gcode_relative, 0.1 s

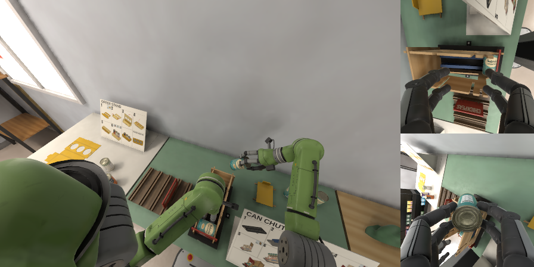R 527 -30 284, 3 66 -75, 33 -72 -62, 35, tips 19 -25 146, 18 25 146, -18 26 146, -18 -26 146. L 316 54 233, 21 -4 -98, -98 0 -21, 65, tips 19 41 146, 18 -41 147, -18 -40 147, -18 40 147. Base. Camera 108 30 872, 64 26 -73, 37 -93 0

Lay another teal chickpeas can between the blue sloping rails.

T1 G91 G1 X-13.3 Y0.7 Z-1.3 A2.2 B0.0 C0.3 S20.0
T2 G91 G1 X14.4 Y0.5 Z8.4 A-3.6 B-1.1 C0.4 S67.8
